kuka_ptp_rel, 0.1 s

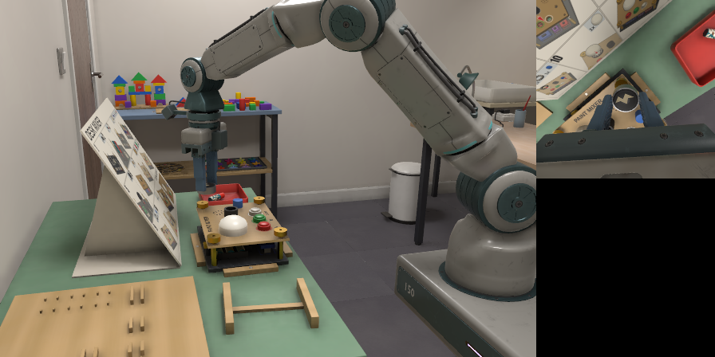R joints 13 37 -37 85 23 66 -17, 509 -338 114, 0 0 -100, -59 -80 0, 38. Torso joints 433. Base. Camera 640 666 423, -25 -93 -29, -97 26 0

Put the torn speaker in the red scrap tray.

PTP_REL {A1 2.96, A2 1.38, A3 -0.37, A4 -1.42, A5 1.05, A6 0.47, A7 -0.71}
GRIP(0.0)
